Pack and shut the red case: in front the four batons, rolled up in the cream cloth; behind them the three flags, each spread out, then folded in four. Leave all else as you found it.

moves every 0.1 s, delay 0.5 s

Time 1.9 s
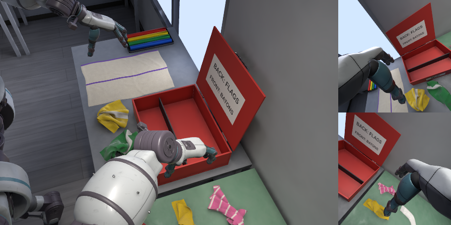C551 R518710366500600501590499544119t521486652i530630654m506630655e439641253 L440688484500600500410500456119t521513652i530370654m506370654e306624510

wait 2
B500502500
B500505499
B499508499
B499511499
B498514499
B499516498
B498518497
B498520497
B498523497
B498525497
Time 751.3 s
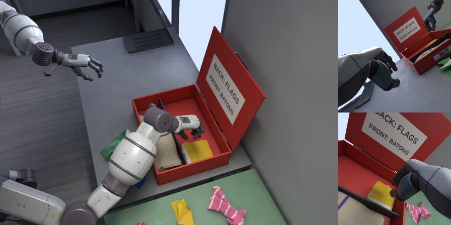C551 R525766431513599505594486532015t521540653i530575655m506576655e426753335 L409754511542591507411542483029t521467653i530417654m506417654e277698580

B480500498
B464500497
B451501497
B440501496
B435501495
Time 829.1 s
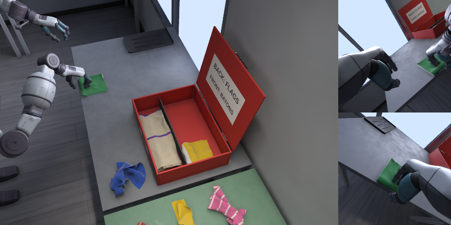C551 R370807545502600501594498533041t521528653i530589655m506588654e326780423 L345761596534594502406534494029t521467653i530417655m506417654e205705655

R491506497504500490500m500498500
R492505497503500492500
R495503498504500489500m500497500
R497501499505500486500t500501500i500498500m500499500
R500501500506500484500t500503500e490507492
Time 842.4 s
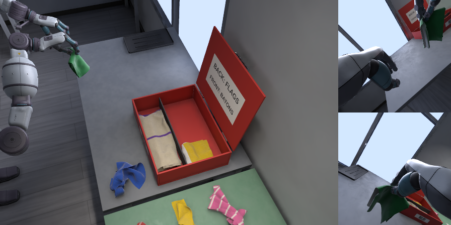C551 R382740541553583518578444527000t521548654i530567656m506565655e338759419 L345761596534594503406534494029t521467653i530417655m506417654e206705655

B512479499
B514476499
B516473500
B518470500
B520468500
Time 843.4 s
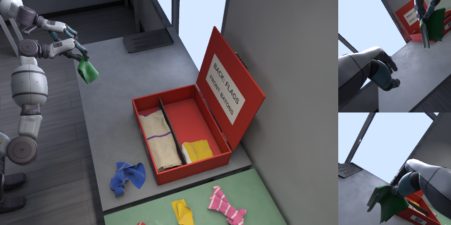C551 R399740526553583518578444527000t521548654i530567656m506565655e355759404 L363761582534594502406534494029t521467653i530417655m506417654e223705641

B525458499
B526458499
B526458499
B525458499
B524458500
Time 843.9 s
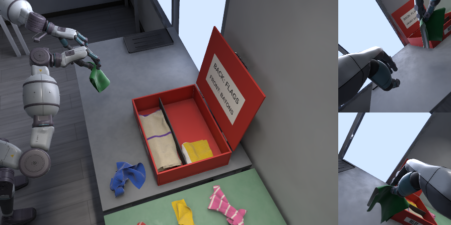C551 R416740511553583518578444527000t521548654i530567656m506565655e372759389 L380761566534594502406534494029t521467653i530417655m506417654e241705626

B524459500
B524460499
B523461499
B522463499
B521465500
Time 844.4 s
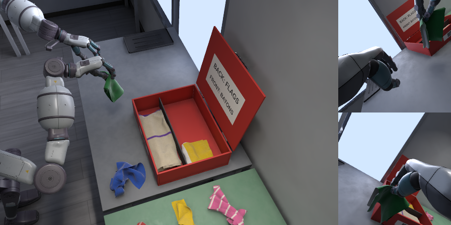C551 R436740495553583518579444527000t521548654i530567656m506565655e391759373 L400761550534594502406534494029t521467653i530417655m506417654e261705610

B519468499
B517470499
B516473499
B514476500
B512480500
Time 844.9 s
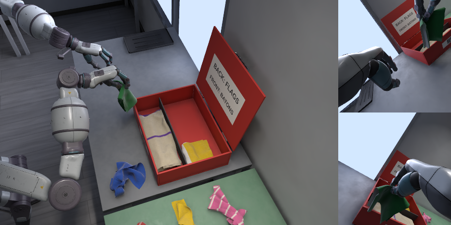C551 R453740480553583518579444526000t521548654i530567656m506565655e408759359 L417761535534594502406534495029t521467653i530417655m506417654e278705596

B510483500
B508486499
B506490500
B504494500
hold
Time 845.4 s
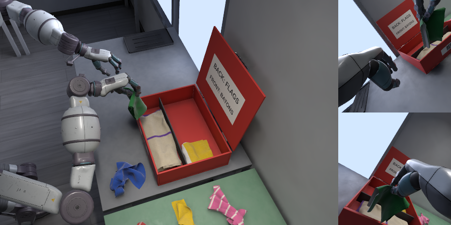C551 R465740470553583518579444526000t521548654i530567656m506565655e420759348 L429761525534594502406534495029t521467653i530417655m506417654e290705586

hold
hold
hold
hold
hold
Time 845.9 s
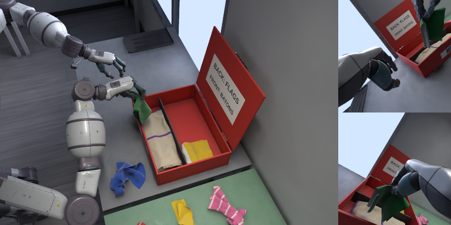C551 R469740466553583518579444526000t521548654i530567656m506565655e424759345 L433761522534594502406534495029t521467653i530417655m506417654e294705583

hold
hold
hold
hold
hold
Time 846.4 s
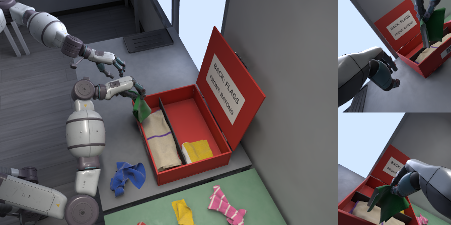C551 R468740467553583518579444526000t521548654i530567656m506565655e424759345 L433761522534594502406534495029t521467653i530417655m506417654e294705583

hold
hold
hold
hold
hold
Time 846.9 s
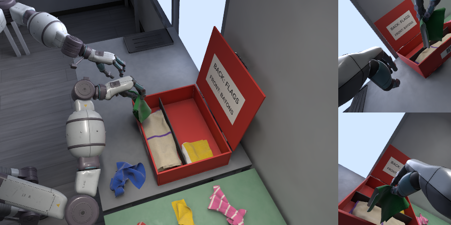C551 R468740467553583518579444526000t521548654i530567656m506565655e424759345 L433761522534594502406534495029t521467653i530417655m506417654e294705583

hold
hold
hold
hold
hold
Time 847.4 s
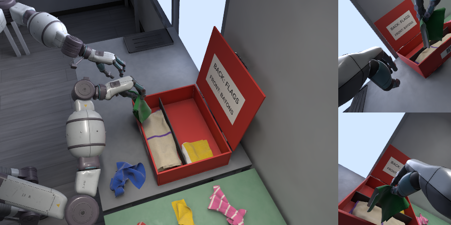C551 R468740467553583518579444526000t521548654i530567656m506565655e424759345 L433761522534594502406534495029t521467653i530417655m506417654e294705583

hold
R511502495499499502500
R523505490499499504500
R537508484498499507500
R544511482497499508500e502490484
R550514484497500510500e504488489
R552519487496500511500e504489496
R551524494496500512500e505492506
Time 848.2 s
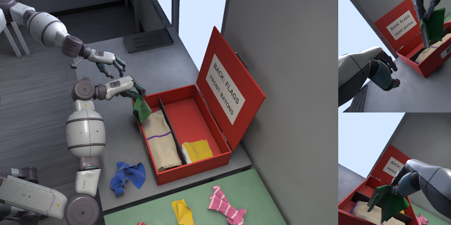C551 R471741466552584517579446527000t521548654i530567656m506565655e424759343 L433761522534594502406534495029t521467653i530417655m506417654e294705583

R548528500496500511500e506493514
R541534507496500511500
R536537509496500511500
R530540510497500511500
R527540510497500509500
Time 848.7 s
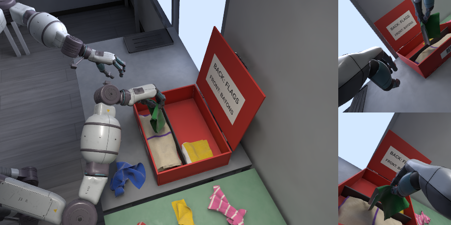C551 R493748458537592512587461530000t521548654i530567656m506565655e425754340 L433761522534594502406534495029t521467653i530417655m506417654e294705583

R524539510497500509500
R523538509497500508500e503498525
R521533508497500507500e503496522
R517528507498500505500
R509517505
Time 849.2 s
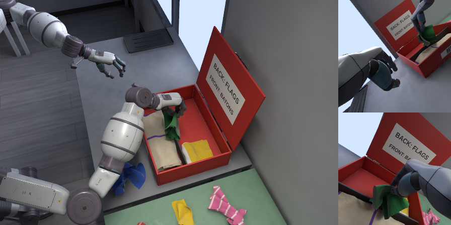C551 R511766461517598507593482532000t521549654i530567656m506565655e427753352 L433761522534594502406534495029t521467653i530417655m506417654e294705583

R504506501
hold
hold
hold
hold
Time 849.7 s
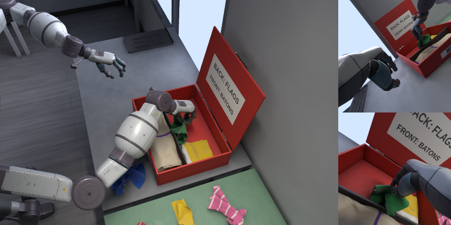C551 R521783464504600502594496533000t521549654i530567656m506565655e428753362 L433761522534594502406534495029t521467653i530417655m506417654e294705583

R500500501
R500500501
R500500501
hold
hold
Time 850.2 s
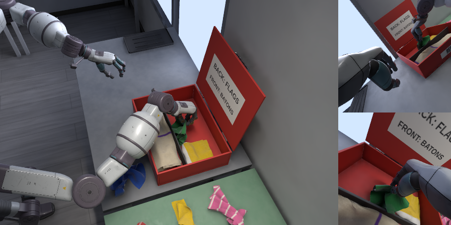C551 R521783464505600502594495533000t521549654i530567656m506565655e428753362 L433761522534594502406534495029t521467653i530417655m506417654e294705583

R506498503
R512495507
R518493510
R520495510
R521498509
R520499508
R517501507
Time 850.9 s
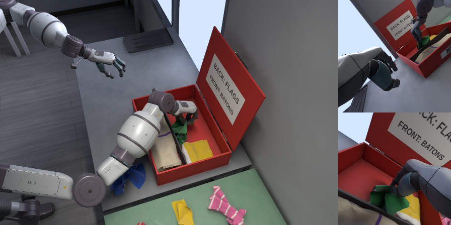C551 R523783466505600502594495533000t521549654i530567656m506565655e429752365 L433761522534594502406534495029t521467653i530417655m506417654e294705583

R514503505
R508502503
hold
R500500500
hold
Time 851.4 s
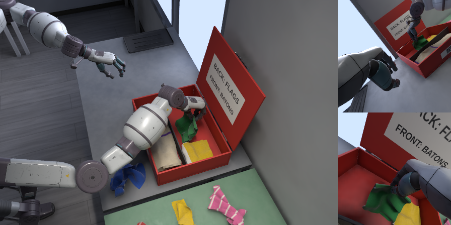C551 R533782470504600502594495533000t521549654i530567656m506565655e430746375 L433761522534594502406534495029t521467653i530417655m506417654e294705583

hold
hold
hold
R502509500499500501500
R503518501499500502500
R502525502499500502500
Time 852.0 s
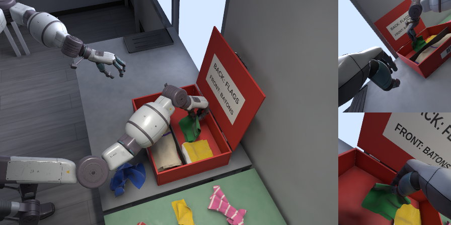C551 R535782471505600502594495533000t521549654i530567656m506565655e430745377 L433761522534594502406534495029t521467653i530417655m506417654e294705583

R501527501499500502500
R501527500499500502500e497503506
R500525500499500502500
R499523500
R498522500
R499514500
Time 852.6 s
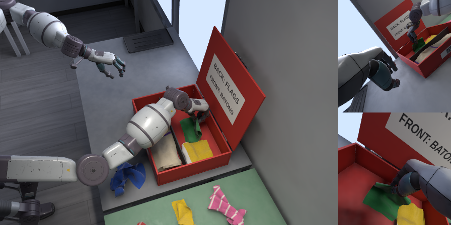C551 R536791471502600501594498533000t521549654i530567656m506565655e429747381 L433761522534594502406534495029t521467653i530417655m506417654e294705583

R500505500
hold
hold
hold
R500503500
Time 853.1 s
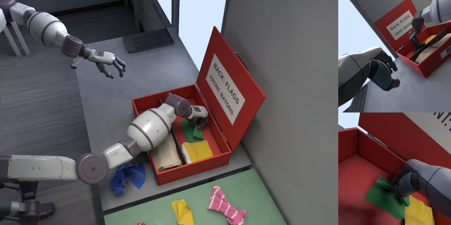C551 R536802471500600500594500533000t521549654i530567656m506565655e428750383 L433761522534594502406534495029t521467653i530417655m506417654e294705583

R500505500
R500505500
hold
hold
hold
R500501499
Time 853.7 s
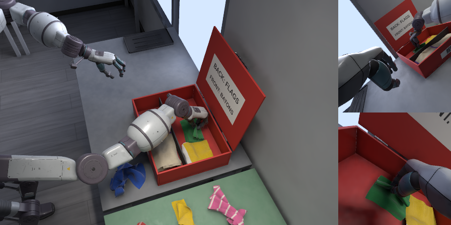C551 R536802471500600500594500533000t521549654i530567656m506565655e428750383 L433761522534594502406534495029t521467653i530417655m506417654e294705583

R500502499
hold
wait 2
R501502501
R501503500
R500503500
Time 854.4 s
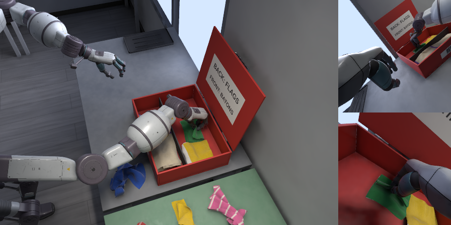C551 R536803471500600500594500533000t521549654i530567656m506565655e428750383 L433761522534594502406534495029t521467653i530417655m506417654e294705583

hold
hold
hold
R501503500
R501504500
hold
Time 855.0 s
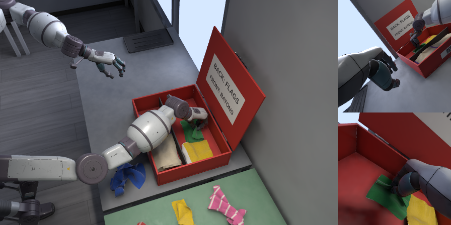C551 R536804471500600500594500533000t521548654i530567656m506565655e427750383 L433761522534594502406534495029t521467653i530417655m506417654e294705583

R500504499500500501500
R500503499
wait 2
R498503499
R495503499
R491503497
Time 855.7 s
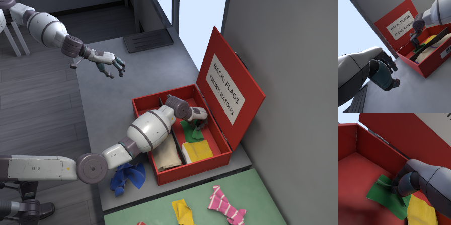C551 R536804471500600500594500533000t521548654i530567656m506565655e427750383 L433761522534594502406534495029t521467653i530417655m506417654e294705583

R487503496
R485503494
R484502494
R485502494
R486502495
R491502496
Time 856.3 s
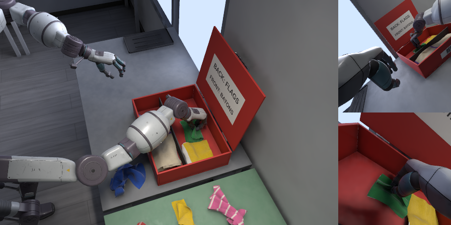C551 R533804471500600500594500533000t521549654i530567656m506565655e427753379 L433761522534594502406534495029t521467653i530417655m506417654e294705583

R496502499
hold
hold
R499504500
R499505500
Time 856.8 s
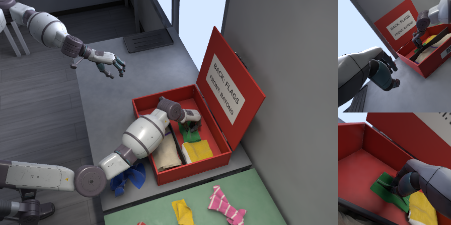C551 R526804468500600500594500533000t521549654i530567656m506565655e426757372 L433761522534594502406534495029t521467653i530417655m506417654e294705583

Re501499498
hold
R500505500
hold
hold
R497505500
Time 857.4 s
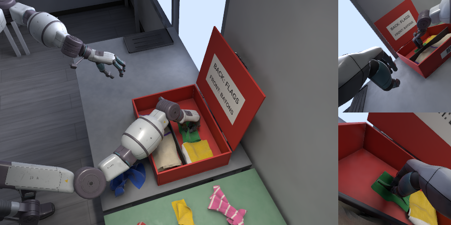C551 R526804468500600500594500533000t521549654i530567656m506565655e426757372 L433761522534594502406534495029t521467653i530417655m506417654e294705583

R495505499
R492505498
R491505497
R489505496
R488505496
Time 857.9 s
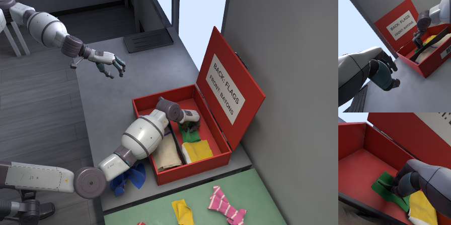C551 R526804468500600500594500533000t521549654i530567656m506565655e426757372 L433761522534594502406534495029t521467653i530417655m506417654e294705583

R489505496
R491504497
R494504497
hold
hold
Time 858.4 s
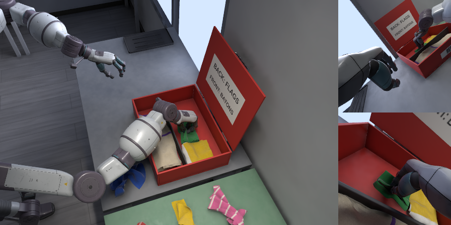C551 R522804467500600500594500533000t520549654i530567656m506565655e425759368 L433761522534594502406534495029t521467653i530417655m506417654e294705583

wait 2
R500498501500500500500
R502491501501500498500
R507479503502500495500
R511468505503500492500
R515460508504500490500e506487499
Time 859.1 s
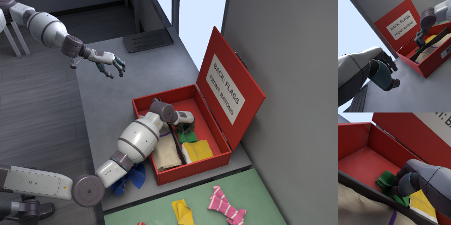C551 R520804466500600500594500533000t520549654i530567656m506565655e425760365 L433761522534594502406534495029t521467653i530417655m506417654e294705583

R519458508504500489500e507485500
R523457509504500488500
R524458509504500488500
R524459510504500489500
R523462510504500490500
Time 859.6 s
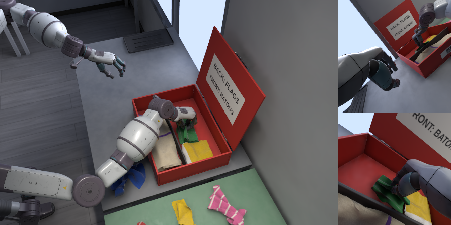C551 R524793468510599504594489533000t520549654i530567656m506565655e426757365 L433761522534594502406534495029t521467653i530417655m506417654e294705583

R519469508503500491500
R513477504503500492500
R507488502e502495499
R503495500
hold
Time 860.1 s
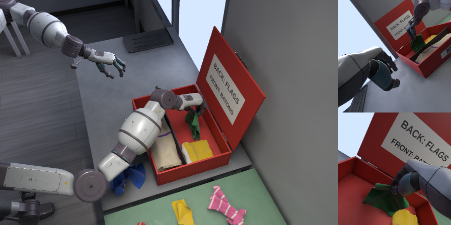C551 R536772473528595510590470531000t520549654i530567656m506565655e429750368 L433761522534594502406534495029t521467653i530417655m506417654e294705583

hold
R500501500
hold
hold
hold
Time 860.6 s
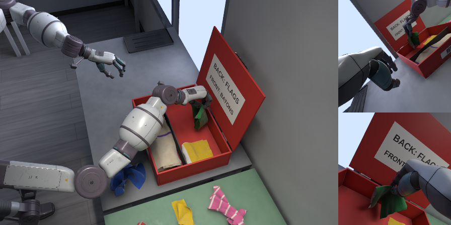C551 R540765474535593513588463531000t520549654i530567656m506565655e430748369 L433761522534594502406534495029t521467653i530417655m506417654e294705583

hold
hold
hold
hold
hold
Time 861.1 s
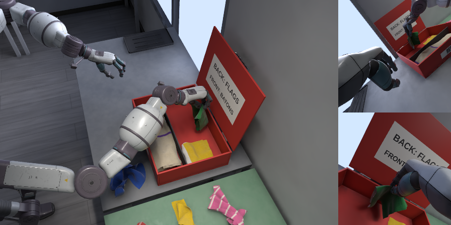C551 R540765474535593513588463530000t520549654i530567656m506565655e430748369 L433761522534594502406534495029t521467653i530417655m506417654e294705583

hold
hold
hold
hold
hold
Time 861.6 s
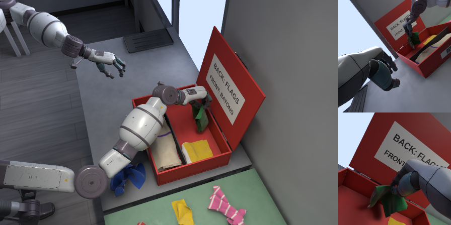C551 R540765474535593513588463530000t520549654i530567656m506565655e430748369 L433761522534594502406534495029t521467653i530417655m506417654e294705583

hold
hold
hold
hold
hold
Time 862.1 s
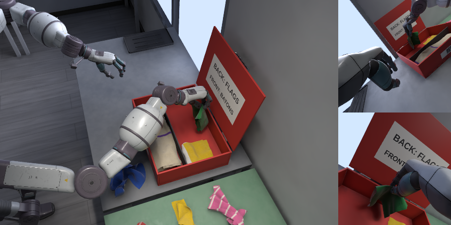C551 R540765474535593513588463530000t520549654i530567656m506565655e430748369 L433761522534594502406534495029t521467653i530417655m506417654e294705583

R493501498499500502500
R485503495498500504500
R474504490497500507500
R466504487497500510500
R461503486496500512500
